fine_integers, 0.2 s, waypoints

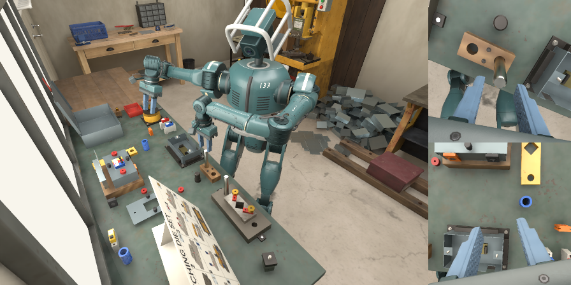R 316 -423 256, 30 -8 -95, -27 -96 0, 44. L 341 -119 149, 0 0 -100, -32 -95 0, 38. Base. Camera 1040 282 788, -71 -36 -61, -44 90 -3
31574,-42326,25624,30346,-4182,4893,4363,34146,-11899,14888,30960,-5074,-1,3838,0,0,0

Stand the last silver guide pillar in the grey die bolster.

31579,-42324,25618,30346,-4182,4891,4363,34156,-11896,12688,30930,-5066,-125,3838,2,2,1
